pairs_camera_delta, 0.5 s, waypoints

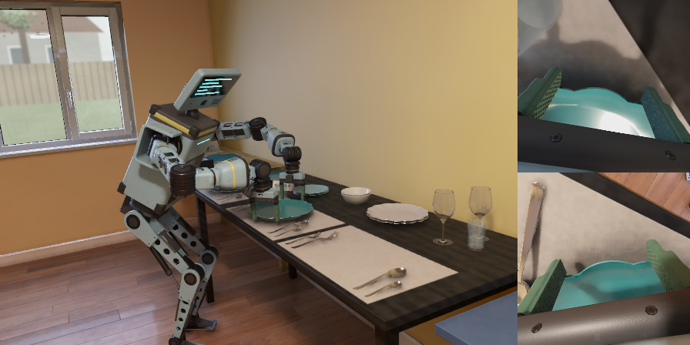R 29 182 1683, 12 95 29, -89 -3 45, 91. L 158 120 1937, 3 99 13, 90 3 -44, 91. Base. Camera 566, -7 -98 -21

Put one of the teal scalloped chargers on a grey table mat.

R: position x=-2 y=+4 z=-1 rotation rx=+0.7 ry=-0.3 rz=-0.6 grip=-1 | L: position x=-1 y=+4 z=+2 rotation rx=-1.2 ry=+0.1 rz=+0.4 grip=-1 | base forward=+0 left=+0 turn_left=+0.0
